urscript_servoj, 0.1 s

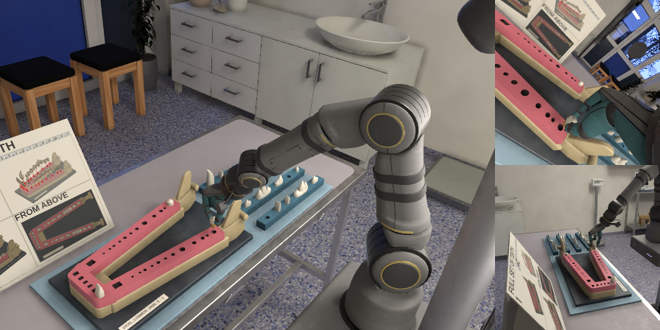R joints -30 7 -23 129 -33 11 45, 469 40 927, -1 0 -100, 99 -12 -1, 5, tips 13 27 105, 13 53 106, 6 37 55. Torso joints 536. Base. Camera -83 648 1608, 51 -67 -54, -77 -64 7
servoj([-0.5222, 0.1262, -0.4050, 2.2456, -0.5721, 0.1889, 0.7844])
rq_move(238)
set_thumb([0.013, 0.027, 0.105])
set_index([0.013, 0.053, 0.106])
set_middle([0.006, 0.037, 0.055])
set_torso([0.536])
set_base([0.000, 0.000, 0.0000])

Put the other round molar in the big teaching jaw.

servoj([-0.5142, 0.1284, -0.4009, 2.2433, -0.5628, 0.1873, 0.7726])
rq_move(255)
set_thumb([0.013, 0.035, 0.103])
set_index([0.014, 0.044, 0.104])
set_base([0.000, 0.000, 0.0001])
